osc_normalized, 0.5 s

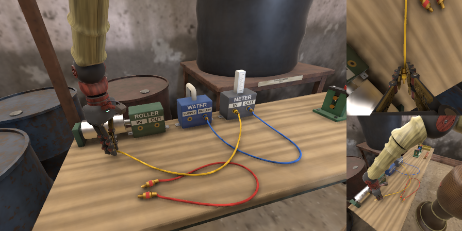R 662 360 886, 1 1 -100, -83 56 0, 11. Base. Camera 133 233 1260, 87 -17 -47, -22 -97 -7

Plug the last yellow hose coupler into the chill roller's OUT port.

[0.013, -0.299, 0.256, -0.010, 0.004, -0.486, 1.00, 0.000, 0.000, 0.000]
